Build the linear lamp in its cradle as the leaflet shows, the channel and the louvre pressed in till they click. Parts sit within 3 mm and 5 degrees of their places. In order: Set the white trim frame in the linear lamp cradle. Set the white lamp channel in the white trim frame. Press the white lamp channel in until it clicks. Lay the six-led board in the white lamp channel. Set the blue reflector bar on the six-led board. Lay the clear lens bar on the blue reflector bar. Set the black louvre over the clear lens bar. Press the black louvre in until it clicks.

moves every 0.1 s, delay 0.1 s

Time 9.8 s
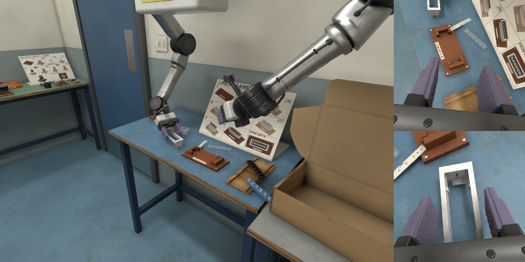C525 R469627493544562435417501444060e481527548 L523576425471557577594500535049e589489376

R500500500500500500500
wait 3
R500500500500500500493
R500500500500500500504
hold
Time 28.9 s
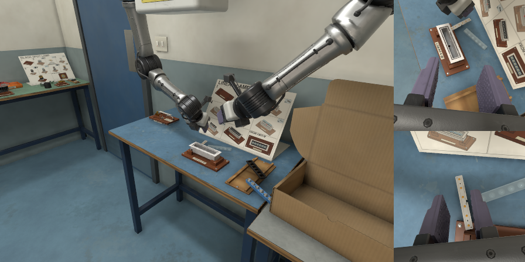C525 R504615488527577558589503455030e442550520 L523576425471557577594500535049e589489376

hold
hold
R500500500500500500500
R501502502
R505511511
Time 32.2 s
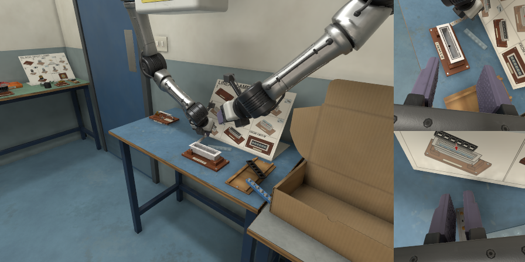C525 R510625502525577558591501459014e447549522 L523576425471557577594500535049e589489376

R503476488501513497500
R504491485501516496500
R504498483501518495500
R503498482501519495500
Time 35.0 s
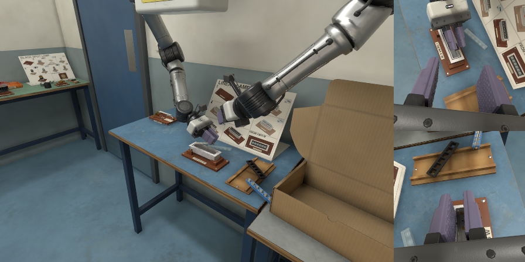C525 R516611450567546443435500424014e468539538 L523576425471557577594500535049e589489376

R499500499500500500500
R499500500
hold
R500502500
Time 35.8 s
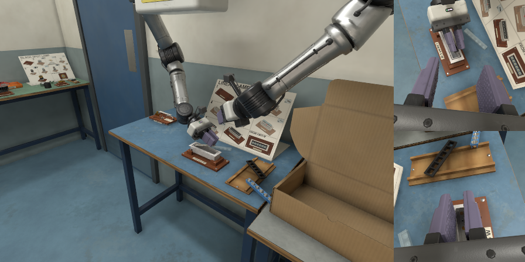C525 R516614449567546442434501424014e468539537 L523576425471557577594500535049e589489376

R499514500
R499512501
R498509502
hold
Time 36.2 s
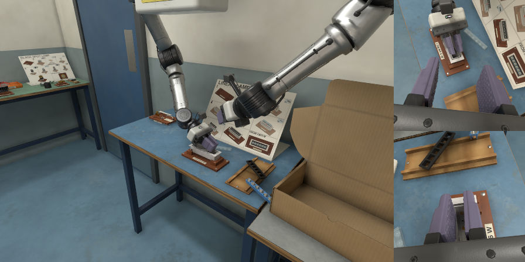C525 R515620450567546442434501424014e467541533 L523576425471557577594500535049e589489376

hold
hold
R500500500500500500510
R500500500500500500508
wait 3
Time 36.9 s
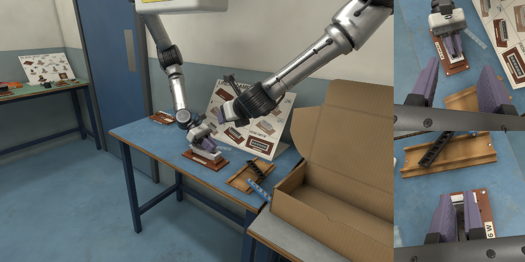C525 R515620450567546442434501424014e466541532 L523576425471557577594500535049e589489376

hold
hold
hold
Re496502500
Re490504500
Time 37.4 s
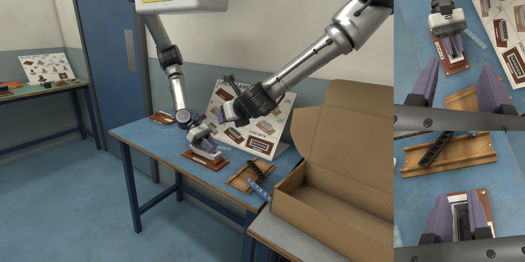C525 R515620450567546442434501424022e466541532 L523576425471557577594500535049e589489376

Re486505500
R499498500501501501511e487504502
R495489497502503503500e492500511
R491482494503507505500
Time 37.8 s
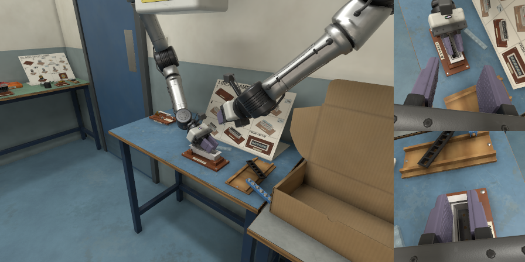C525 R515620450567546442434501425022e461543533 L523576425471557577594500535049e589489376

R486486491504511507500
R483493489505513508500
R484497489505512508500
R487499492505510507500
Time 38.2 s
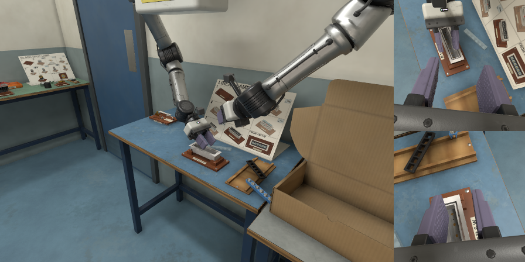C525 R509614446553556436424498435033e468539538 L523576425471557577594500535049e589489376

R493500496
hold
R499501500500501501500
hold
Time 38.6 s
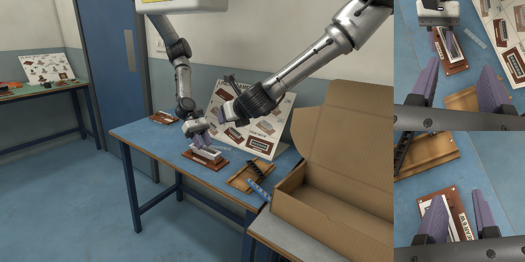C525 R506614444544562435419496442033e476535538 L523576425471557577594500535049e589489376

R501500500500500500500
hold
Re493503502
hold
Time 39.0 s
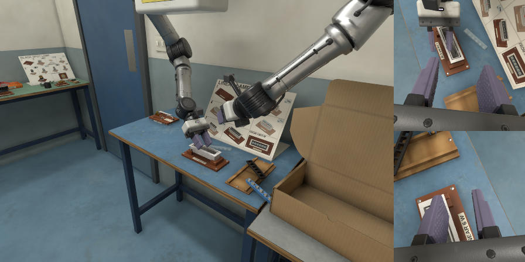C525 R506614444543562434418495442033e477535538 L523576425471557577594500535049e589489376

hold
hold
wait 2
B500501500
B500508500
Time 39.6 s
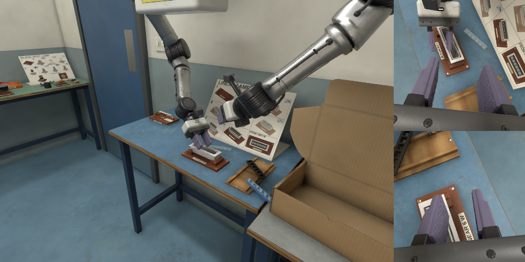C525 R506614444543562434418495442033e475535538 L523576425471557577594500535049e589489376

B500520500
B501534499
B502547499
B501555499
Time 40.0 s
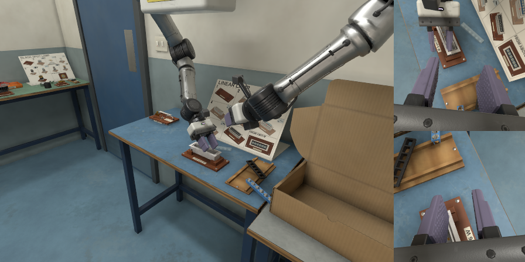C525 R512614440543562434418495442033e481535533 L529576420471557577594500535049e595489370

B501559499
R501500501 B502559499
B501556500
B500548500
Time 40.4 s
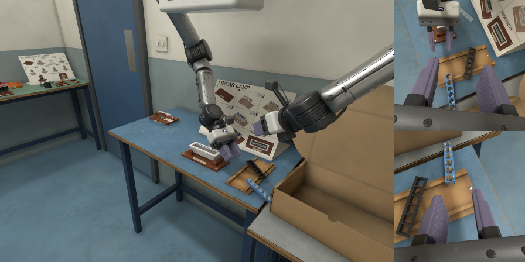C525 R533614420543562434418495443033e500535516 L550576401471557577594500535049e614489353

B501538499
B501524499
B500510500
hold
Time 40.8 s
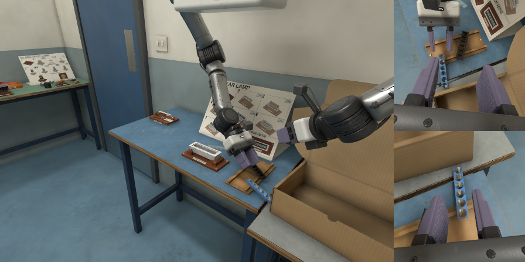C525 R545614410543562434418495443033e514535505 L562576391471557577594500535049e627489342

hold
hold
hold
hold
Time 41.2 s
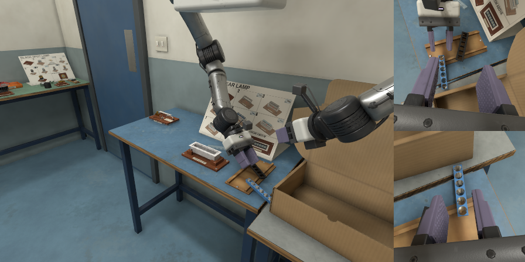C525 R544614411543562434418495443033e514535505 L561576392471557577594500535049e627489342

hold
R504514496501500499500
R507528492501499498500
R504531493
R500528498
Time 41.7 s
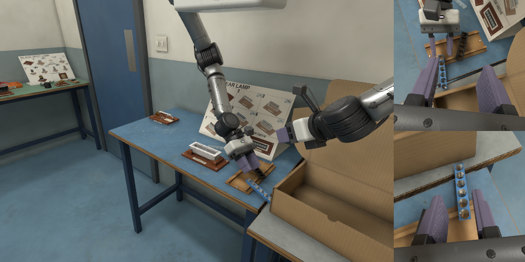C525 R546620409544562435418497442033e510539500 L562576392471557577594500535049e627489342

R500517502
R499506501
hold
hold
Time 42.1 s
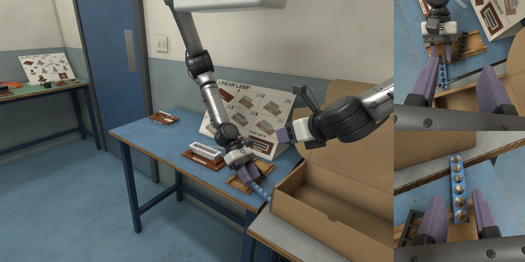C525 R546628409544562435419497442033e502544494 L561576392471557577594500535049e627489342

R500500500500500500481
hold
hold
hold
hold
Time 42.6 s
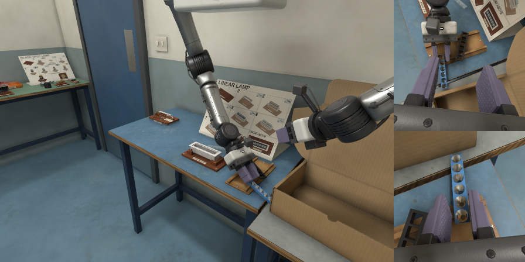C525 R546628409544562435419497442021e502544494 L562576392471557577594500535049e627489342

hold
hold
R500499500500500500494
hold
hold
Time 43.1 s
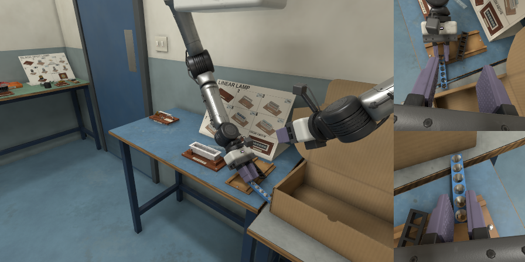C525 R546628409544562435419497442019e502544494 L561576392471557577594500535049e627489342

hold
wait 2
R501482499
R500465500
R494461510501500500500
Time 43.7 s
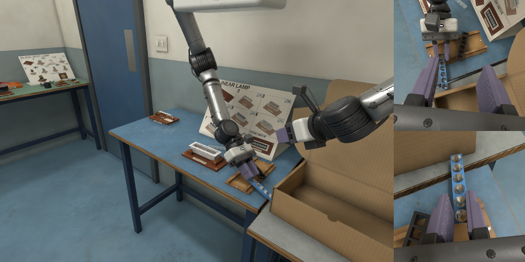C525 R546622408545562435419497442019e506542496 L561576392471557577594500535049e627489342

R484464517501499500500
R474478528501497500500
R469493538500495500500e470498538
R465500542500494500500e458501538
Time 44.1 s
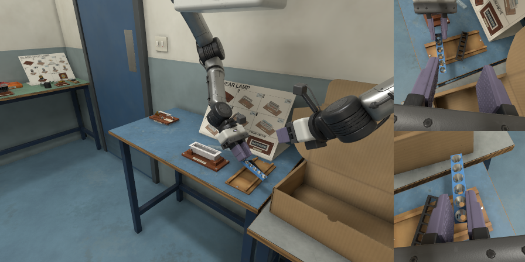C525 R538610418546563438421498439019e514533511 L562576392471557577594500535049e627489342

R465501542501494500500e458499535
R466502541501495500500
R466502541501495500500
R465502541501495500500
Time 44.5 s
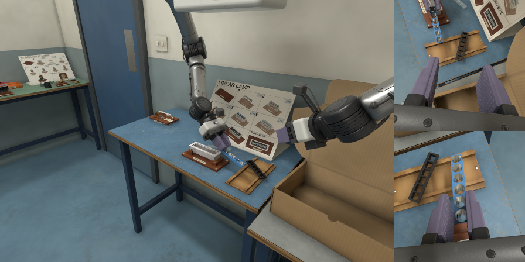C525 R523611436551564442426499433019e496532526 L562576392471557577594500535049e627489342

R466501541500495500500
R466501542500495500500
R467501540501495500500
R471502534501496500500
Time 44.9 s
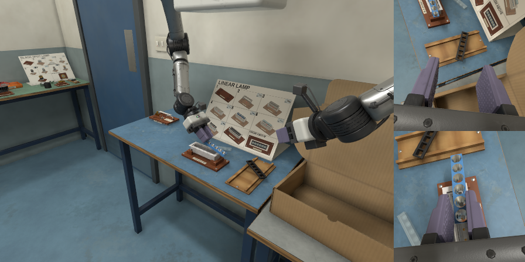C525 R507611454556564447431500427019e477527538 L562576392471557577594500535049e627489342

R477502527501496500500
R488501516
hold
R501500500
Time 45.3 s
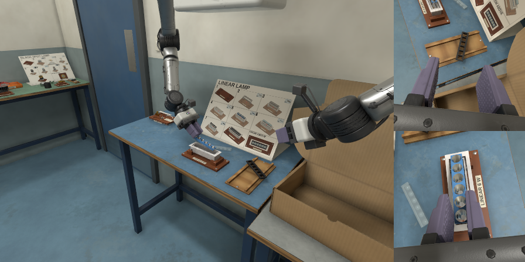C525 R499611464558565450435500424019e465522543 L561576392471557577594500535049e627489342

hold
hold
hold
R500503500
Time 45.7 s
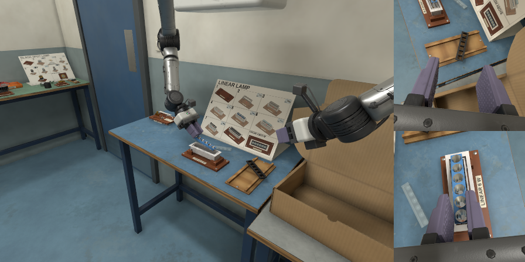C525 R499611464558565450435500424019e465522543 L561576392471557577594500535049e627489342

R500506500
R500509500
R501511500
R500512500
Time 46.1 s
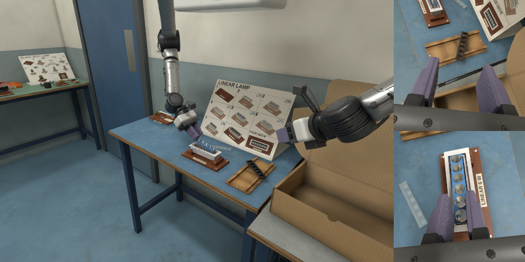C525 R499614464558565450435500424019e465524542 L562576392471557577594500535049e627489342

R500511500
R500509500
R501508499
R502507498
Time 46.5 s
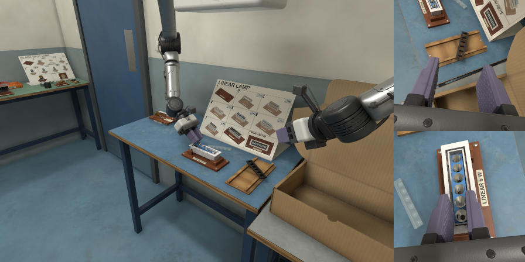C525 R500619464558565450435500424019e466526539 L562576392471557577594500535049e627489342

R502506498
hold
hold
hold
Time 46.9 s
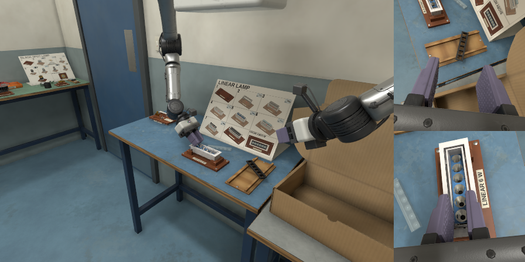C525 R500621463558565450435500424019e468528538 L561576392471557577594500535049e627489342

hold
hold
R500500501
hold
hold
hold
R500500500500500500510
R500500500500500500508
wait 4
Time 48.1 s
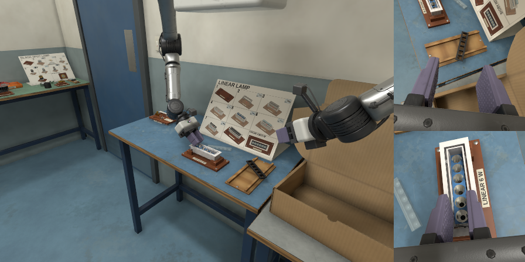C525 R500621464558565450435500424025e467528538 L562576392471557577594500535049e627489342

hold
hold
R503485504500497500500
R507473510500493500507
R512480521499488499500
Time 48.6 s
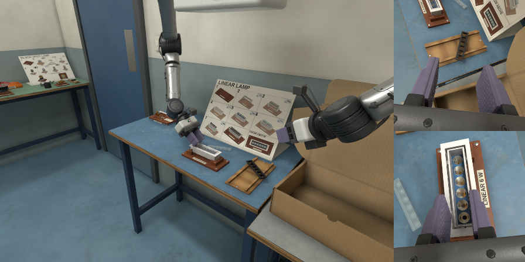C525 R501618464559565451436500423027e466526539 L562576392471557577594500535049e627489342

R518494527499484499500
R522500530499482498500
R521501530499482498500
R517502527500484499500
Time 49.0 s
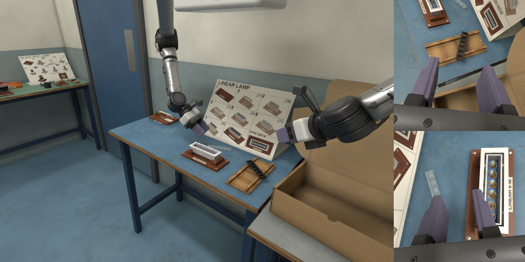C525 R508613475569563465454500411034e462522543 L562576392471557577594500535049e627489342

R513501521500487499500
R508500511500493499500
hold
hold
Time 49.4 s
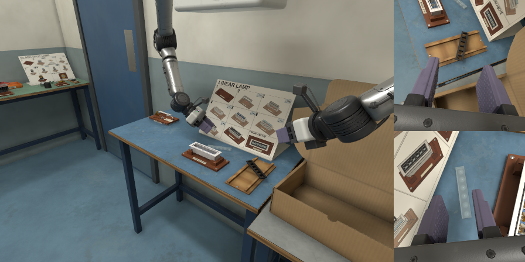C525 R514614484575562478472500404034e460522543 L562576392471557577594500535049e627489342

hold
hold
R502513499
R504526498
R505532497499499500500
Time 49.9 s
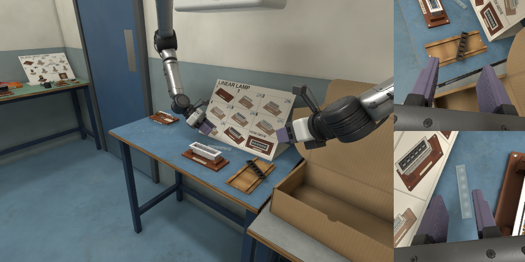C525 R514618484575562478472500404034e461523542 L561576392471557577594500535049e627489342

R504534498
R502530499
R501523500
R499512500
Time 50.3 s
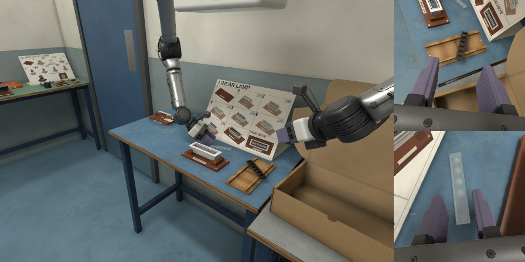C525 R516631483576562478473500404034e466531533 L562576392471557577594500535049e627489342

hold
R500500501
hold
R500500500500500501481
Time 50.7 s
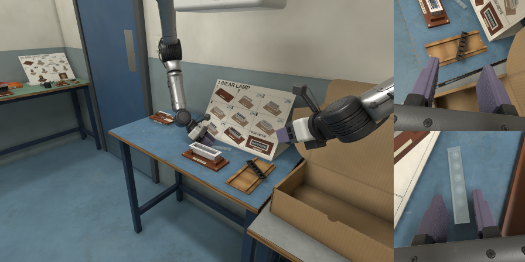C525 R516633483575562478473500404034e467533531 L561576392471557577594500535049e627489342

hold
hold
hold
hold
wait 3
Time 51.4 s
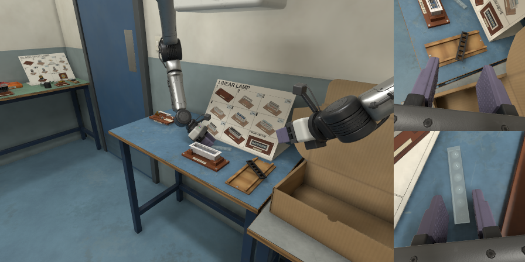C525 R516633483575563478473499404034e467533531 L562576392471557577594500535049e627489342

hold
hold
hold
hold
R500483500501500500494
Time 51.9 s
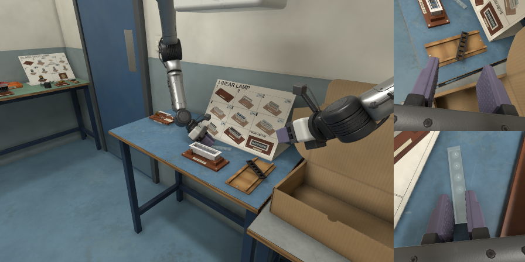C525 R516633483575563478473499404019e467533531 L562576392471557577594500535049e627489342

R499466499501501500500
R495459496501504500500
R490461488501508501500
R484475479501513503500
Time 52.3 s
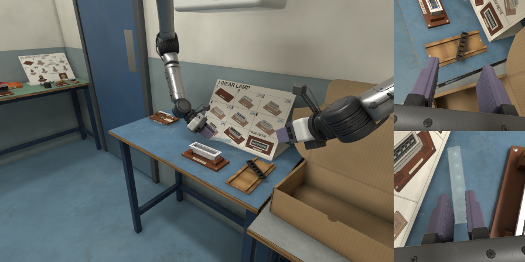C525 R514619482574564476469501405019e463527538 L561576392471557577594500535049e627489342

R479491474502516504500
R477499472502518505500
R476500473502518505500
R479500477502516504500
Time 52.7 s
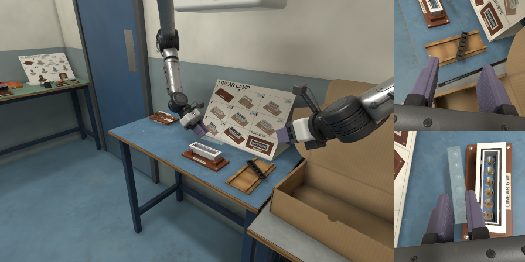C525 R505615470562569462447501415019e464523542 L561576392471557577594500535049e627489342

R483500482502512503500
R491500489501507502500
hold
hold
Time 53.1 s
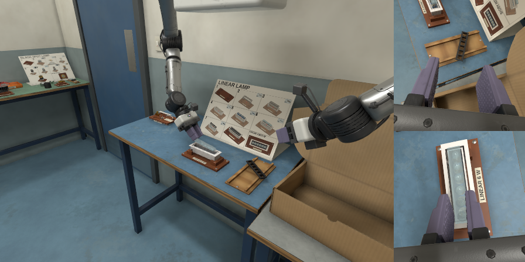C525 R499615464553572455435500424019e468524542 L562576392471557577594500535049e627489342

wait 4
R501500500
hold
hold
hold
R500501500
R500503500
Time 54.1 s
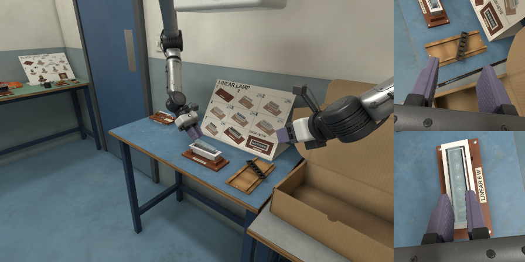C525 R499615464553572455435500424019e469524542 L562576392471557577594500535049e627489342

R500506499
R499509499
R500509500
R500508500
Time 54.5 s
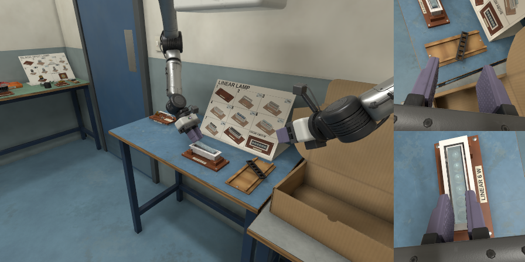C525 R499618464553572455435500424019e469525541 L562576392471557577594500535049e627489342

R501507499
R502506498
hold
hold
